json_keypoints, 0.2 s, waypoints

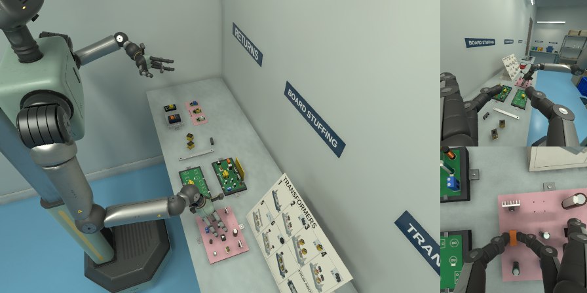R 516 -325 33, 40 0 -91, 0 -100 0, 7, tips 0 -14 145, 23 92 137, 0 11 146, -23 92 137. L 429 293 410, 33 -94 -9, -94 -33 -1, 39, tips 0 29 145, 23 -99 132, 0 -28 146, -23 -99 132. Base. Camera 346 -901 1125, 22 64 -73, 94 -33 0
{"right": {"points": [467.6, -324.5, 142.8, 516.1, -311.1, 33.0, 516.1, -338.2, 33.0], "thumb": [0.0, -14.0, 144.8], "index": [23.0, 92.4, 137.3], "middle": [0.0, 10.8, 146.4], "ring": [-23.0, 92.4, 137.3]}, "left": {"points": [389.6, 405.9, 420.4, 401.2, 283.4, 409.4, 457.1, 302.9, 409.8], "thumb": [0.0, 29.3, 144.6], "index": [23.0, -98.9, 132.5], "middle": [0.0, -27.6, 146.3], "ring": [-23.0, -98.8, 132.5]}, "base": [0.0, 0.0, 0.000]}

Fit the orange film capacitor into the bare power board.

{"right": {"points": [467.6, -324.4, 142.9, 516.1, -314.5, 33.1, 516.1, -334.5, 33.1], "thumb": [0.0, -6.9, 142.3], "index": [23.0, 85.3, 141.4], "middle": [0.0, -2.1, 140.7], "ring": [-23.0, 85.3, 141.4]}, "left": {"points": [389.6, 406.1, 420.3, 401.1, 283.5, 409.4, 457.2, 303.2, 409.7], "thumb": [0.0, 30.3, 144.6], "index": [23.0, -103.0, 128.4], "middle": [0.0, -27.4, 146.4], "ring": [-23.0, -103.0, 128.4]}, "base": [0.1, 0.0, 0.000]}
